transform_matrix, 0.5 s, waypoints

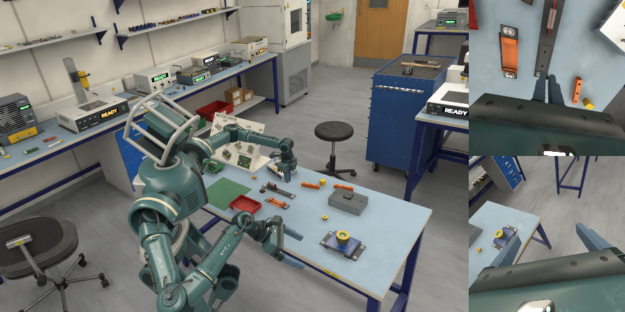R 536 -221 1072, 82 6 -57, 8 -100 0, 110. L 441 462 873, 0 0 -100, 52 86 0, 7. Base. Camera 587 -996 1883, -24 83 -50, 97 21 -12
right matrix: 0.569 0.078 0.819 0.536 0.047 -0.997 0.062 -0.221 0.821 0.003 -0.571 1.072; gripper: 0.110
left matrix: -0.855 0.518 0.000 0.441 0.518 0.855 0.001 0.462 0.001 0.001 -1.000 0.873; gripper: 0.007
base: 0.000 0.000 0.000

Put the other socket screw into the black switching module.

left matrix: -0.782 0.623 0.002 0.430 0.623 0.782 0.001 0.538 -0.001 0.002 -1.000 0.957; gripper: 0.005
